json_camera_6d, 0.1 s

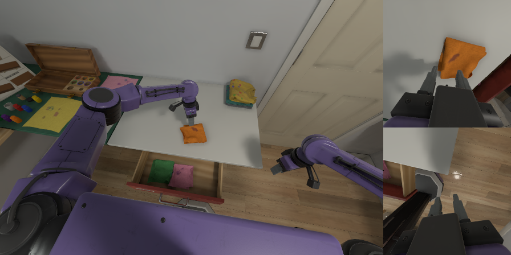R 372 182 611, -10 56 82, 97 -14 21, 30. L -9 -41 786, 2 60 80, 24 77 -59, 46. Base. Head 9 57. Camera 1519, 0 -54 -84
{"right": {"position": [0.372, 0.182, 0.611], "rotation": [-0.231, -0.818, 0.527, 0.968, -0.137, 0.211], "gripper": 0.030}, "left": {"position": [-0.009, -0.041, 0.786], "rotation": [0.970, -0.207, 0.128, 0.242, 0.771, -0.588], "gripper": 0.046}, "base": [0.000, 0.000, 0.000], "head": [0.150, 1.000]}

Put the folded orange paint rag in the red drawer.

{"right": {"position": [0.372, 0.183, 0.610], "rotation": [-0.231, -0.818, 0.527, 0.968, -0.137, 0.211], "gripper": 0.030}, "left": {"position": [-0.001, -0.035, 0.801], "rotation": [0.993, -0.096, 0.063, 0.115, 0.802, -0.586], "gripper": 0.046}, "base": [0.000, 0.000, 0.000], "head": [0.149, 0.999]}
